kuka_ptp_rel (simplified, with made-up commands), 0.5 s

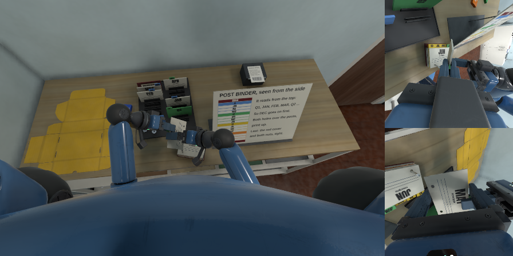R joints -28 -18 122 35 -67 25, 352 59 162, 26 73 -63, -11 67 73, 94. L joints 5 -9 125 45 -105 -1, 385 88 192, 12 -67 -73, -26 -73 63, 7. Torso joints 752. Base. Head 0 66. Camera 89 0 855, 41 0 -91, 0 -100 0

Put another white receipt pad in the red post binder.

R: PTP_REL {A1 -0.47, A2 0.39, A3 -0.70, A4 -0.23, A5 0.44, A6 0.38}
R: GRIP(79.1)
L: GRIP(0.3)
